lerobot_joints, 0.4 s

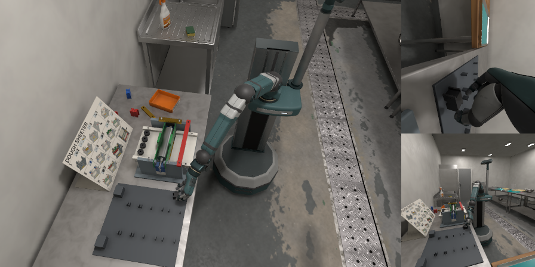R joints 32 60 71 -6 -58, 711 -428 53, 13 -68 -72, 98 19 0, 25, tips 15 19 124, 15 74 125, 6 44 74. Torso joints 645. Base. Camera 1241 -261 1305, -59 -7 -80, -14 99 2
{"j1.pos": 31.8, "j2.pos": 59.8, "j3.pos": 70.8, "j4.pos": -5.5, "j5.pos": -58.0, "grip.pos": 26, "thumb_x.pos": 14.6, "thumb_y.pos": 19.2, "thumb_z.pos": 124.1, "index_x.pos": 15.1, "index_y.pos": 74.2, "index_z.pos": 125.2, "middle_x.pos": 6.0, "middle_y.pos": 43.7, "middle_z.pos": 73.6, "t1.pos": 645.5, "forward.pos": 0.0, "left.pos": 0.0, "turn_left.pos": 0.0}

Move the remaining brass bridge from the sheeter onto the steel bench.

{"j1.pos": 33.2, "j2.pos": 49.9, "j3.pos": 73.7, "j4.pos": 2.1, "j5.pos": -57.5, "grip.pos": 26, "thumb_x.pos": 14.7, "thumb_y.pos": 18.4, "thumb_z.pos": 124.1, "index_x.pos": 15.0, "index_y.pos": 74.0, "index_z.pos": 125.2, "middle_x.pos": 5.9, "middle_y.pos": 44.0, "middle_z.pos": 74.3, "t1.pos": 645.4, "forward.pos": 0.0, "left.pos": 0.0, "turn_left.pos": 0.0}
